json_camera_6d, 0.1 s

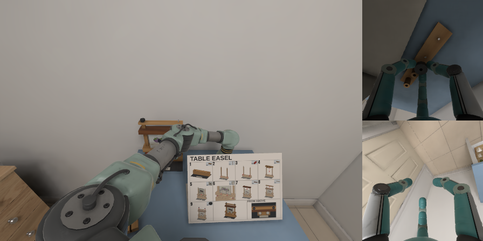R 607 301 72, 47 69 55, -41 -38 83, 51, tips 0 -33 146, 29 16 147, -29 17 146. L 239 288 784, 0 86 52, -88 -24 41, 23, tips 0 18 146, 21 -12 146, -15 -9 146. Base. Head 48 31. Camera 694, 0 -86 -51
{"right": {"position": [0.607, 0.301, 0.072], "rotation": [-0.782, 0.616, -0.100, -0.405, -0.378, 0.832], "gripper": 0.051, "thumb": [0.000, -0.033, 0.146], "index": [0.029, 0.016, 0.147], "middle": [-0.029, 0.017, 0.146]}, "left": {"position": [0.239, 0.288, 0.784], "rotation": [-0.477, 0.453, -0.753, -0.879, -0.245, 0.409], "gripper": 0.023, "thumb": [0.000, 0.018, 0.146], "index": [0.021, -0.012, 0.146], "middle": [-0.015, -0.009, 0.146]}, "base": [0.000, 0.000, 0.000], "head": [0.837, 0.537]}

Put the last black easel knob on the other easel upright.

{"right": {"position": [0.607, 0.301, 0.071], "rotation": [-0.781, 0.616, -0.101, -0.405, -0.378, 0.833], "gripper": 0.050, "thumb": [0.000, -0.033, 0.146], "index": [0.029, 0.016, 0.146], "middle": [-0.029, 0.017, 0.146]}, "left": {"position": [0.239, 0.281, 0.779], "rotation": [-0.477, 0.452, -0.754, -0.879, -0.244, 0.410], "gripper": 0.008, "thumb": [0.000, 0.013, 0.144], "index": [0.014, -0.009, 0.144], "middle": [-0.008, -0.005, 0.143]}, "base": [0.000, 0.000, 0.000], "head": [0.834, 0.537]}
